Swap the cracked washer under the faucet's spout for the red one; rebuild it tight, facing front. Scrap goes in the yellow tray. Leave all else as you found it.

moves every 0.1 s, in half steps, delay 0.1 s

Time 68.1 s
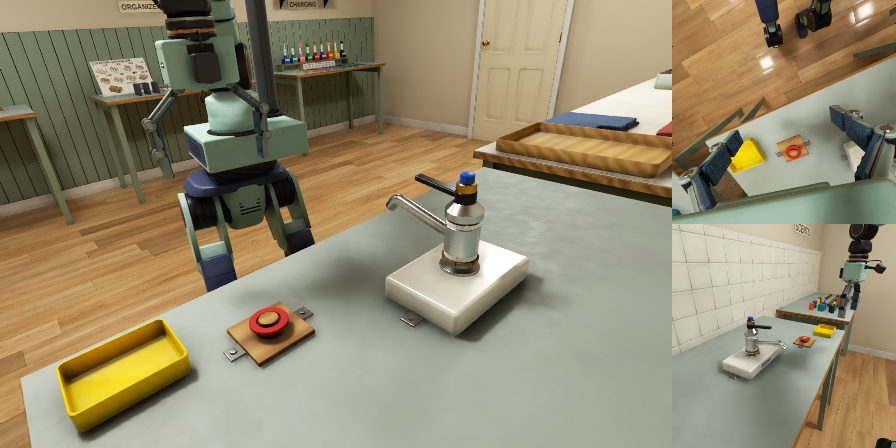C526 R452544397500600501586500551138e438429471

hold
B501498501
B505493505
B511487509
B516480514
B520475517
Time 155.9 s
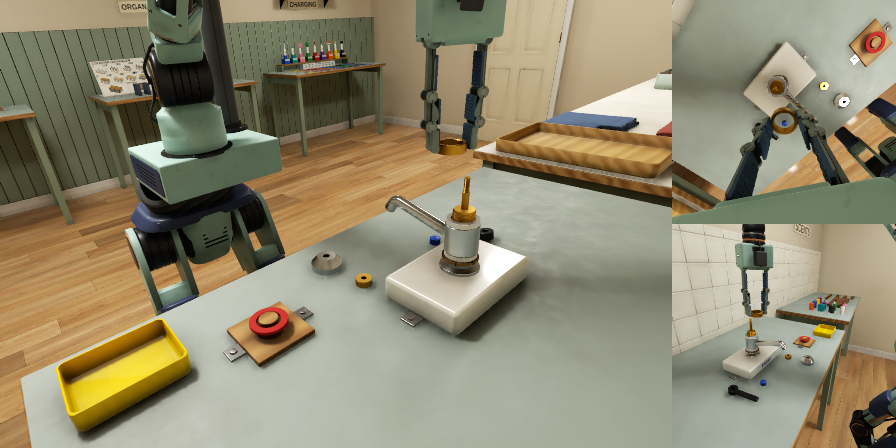C526 R538535393500600500400500504042e454442412

R475504595501602498500
R476510587501602498500
R478520579503602500500
R482530569502602501500
R486542557502602501500
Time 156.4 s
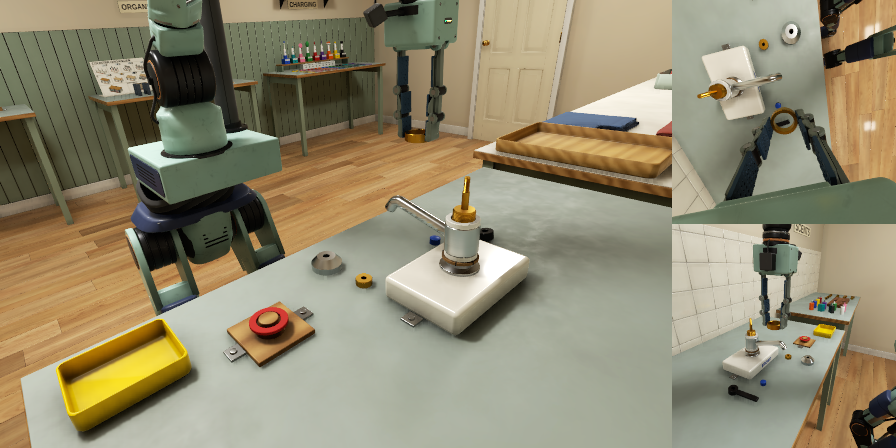C526 R532538417501600499446501584042e451434429

R488550549503602500500
R489560537503600500500
R492570527500600500500
R495580516500598500500
R498580509501588498500
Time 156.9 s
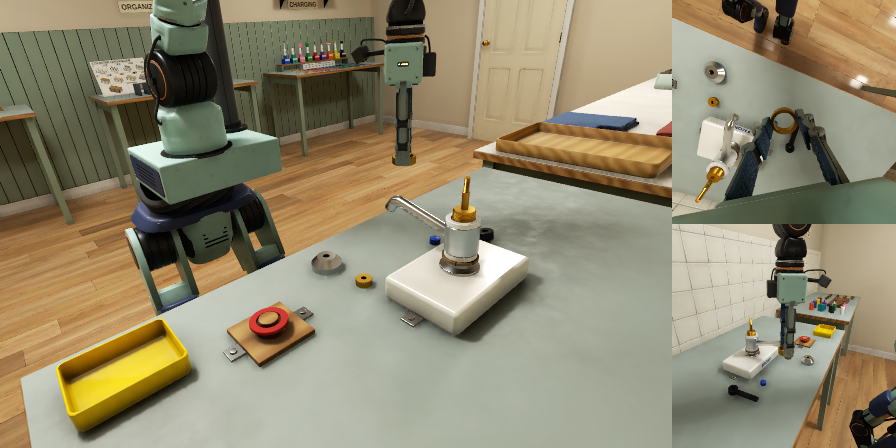C526 R529555428500600500539501592042e458435434

R498568503501570498500
R500552500500546500500
R500552500500520500500
R501562498e535524481
R500568500e537528481
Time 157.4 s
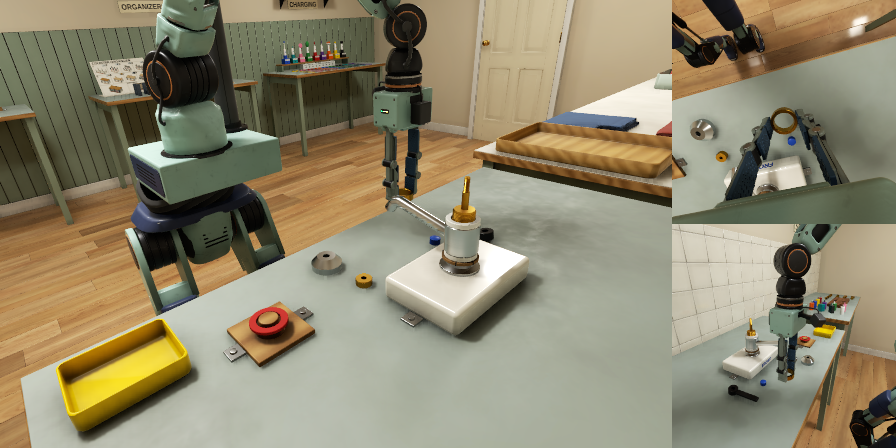C526 R528573429500600500576500565042e468441432

R500564500e537530488
R500552500498500499500e530524493
R500534500
R500516500
hold
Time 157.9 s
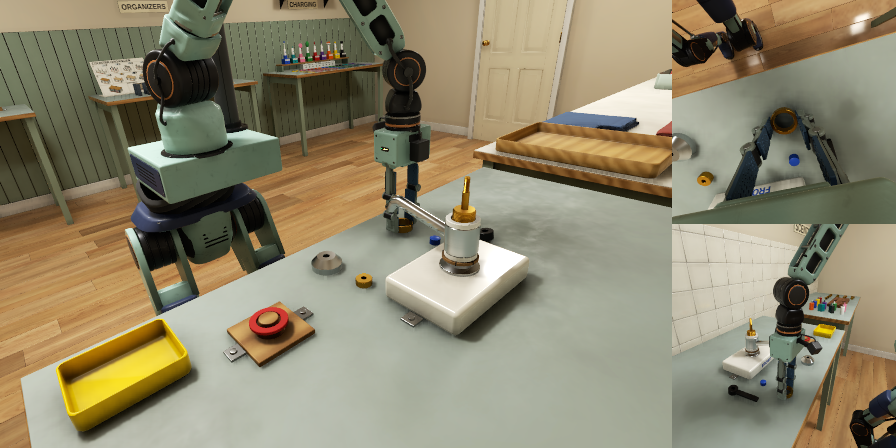C526 R529587429500600500576500565042e475446430

hold
R500506500502500501515
hold
R500504500
hold
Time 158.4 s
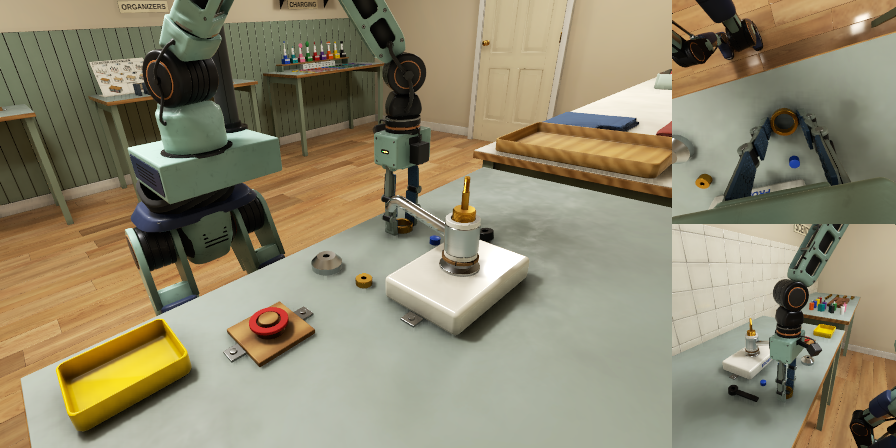C526 R529588429500600500576500565057e476447429

hold
hold
R500474500
R500442500
R499416502
R500400500
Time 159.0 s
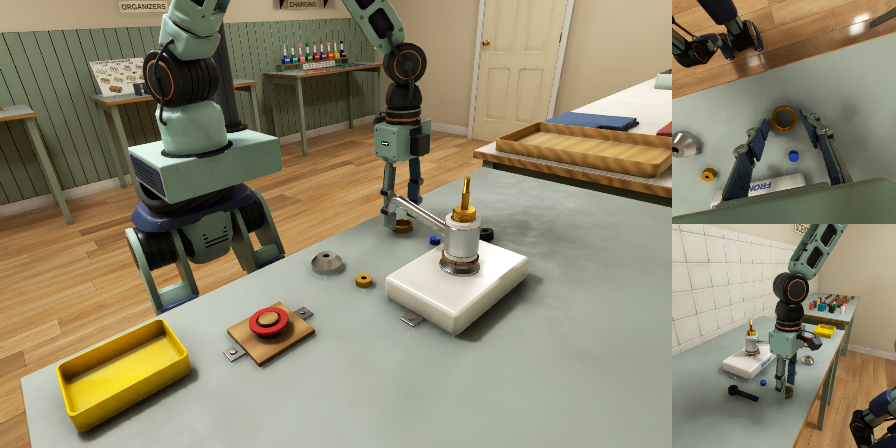C526 R528579429500600500576500565057e469441431

R501396496500500500500
R502394491
R506398479
R511404463502500501505
R515418441
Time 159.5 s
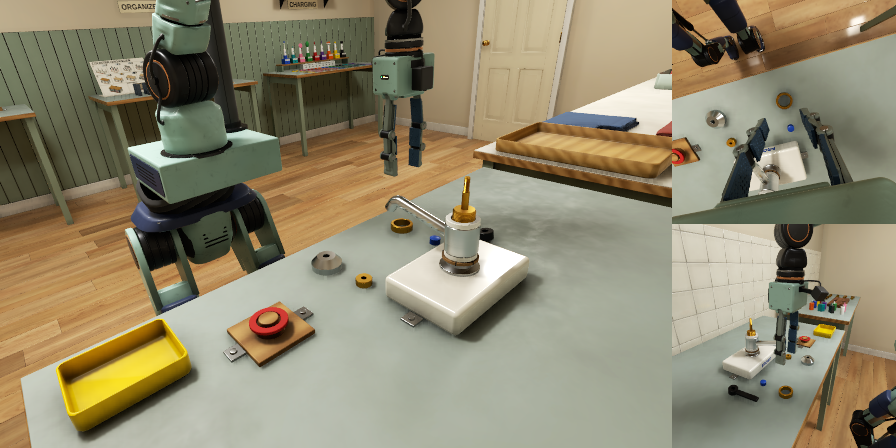C526 R529550425501600500576500565057e455433436

R521432420
R526456407
R528474398
R529490394
R529498394
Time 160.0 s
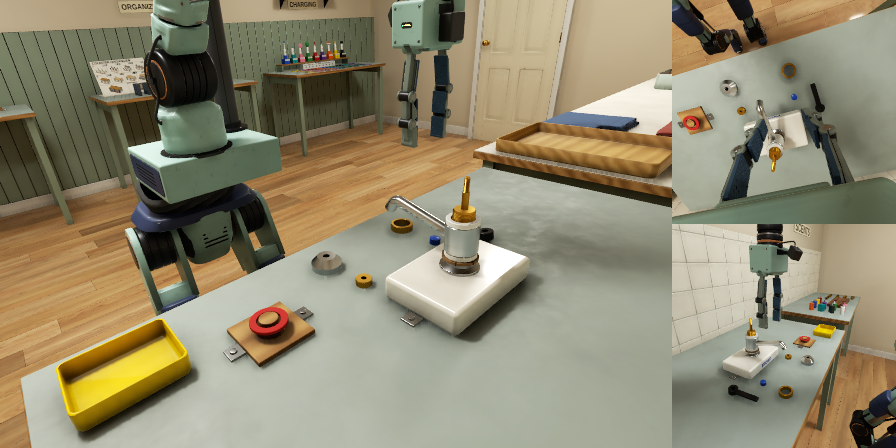C526 R536536402500600501576500565062e458437427

R529504394
R526512401
R520540425
R512570451e522538461
R507582478e516528472
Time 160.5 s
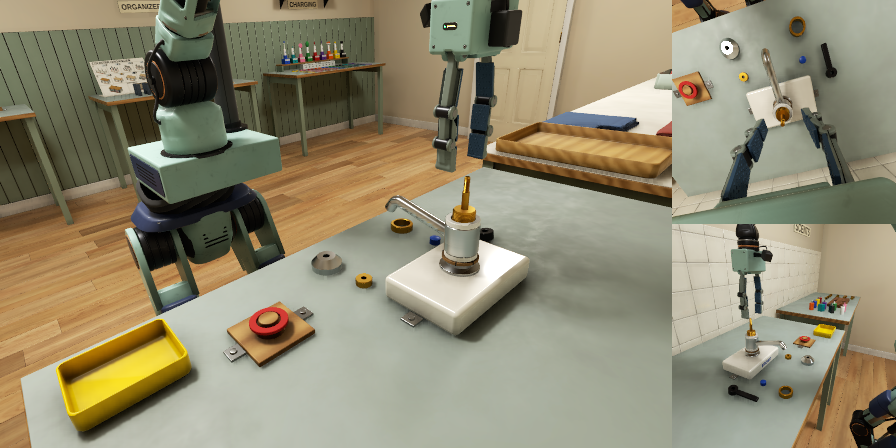C526 R542543377499600501576500565062e468449414

R502576494e512520484
R500560503
R499542502
R500520500498500499500
hold
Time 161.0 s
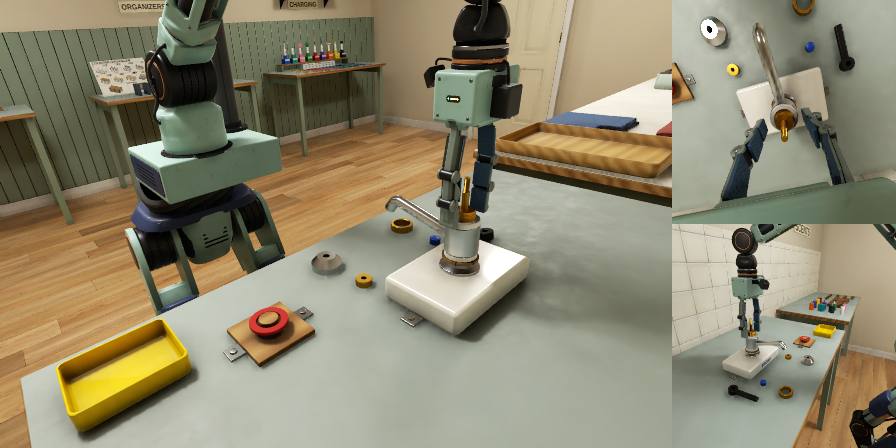C526 R543559375500600501576500565062e470453411

hold
R500498500500500500477
hold
hold
hold
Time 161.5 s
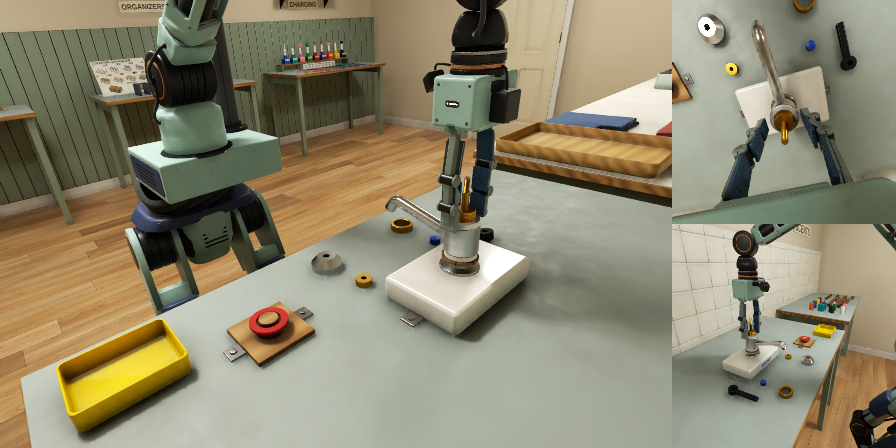C526 R543559375500600500576500565048e470453411

hold
hold
hold
R500500500500500500490
hold
hold
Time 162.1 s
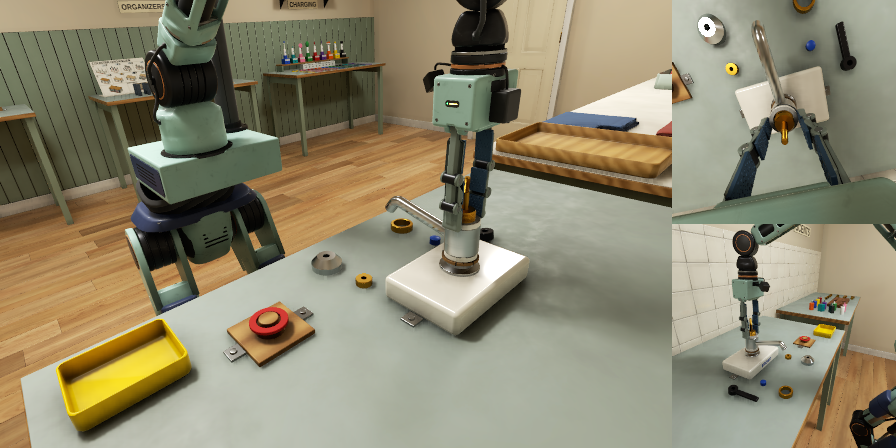C526 R543559375500600500576500565047e470453411

hold
hold
R500476500
R500448500
R499420502
R496410499
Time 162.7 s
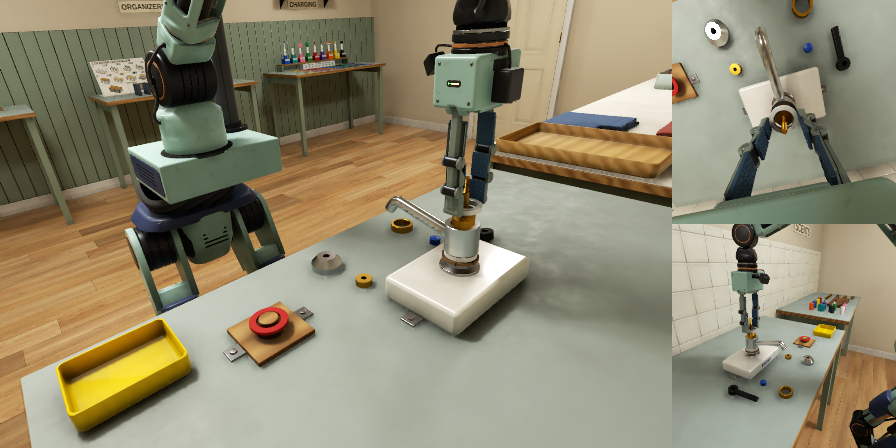C526 R543549375500600500576500565047e468450413

R481418485
R460442470
R437472451
R422492440
R417506434
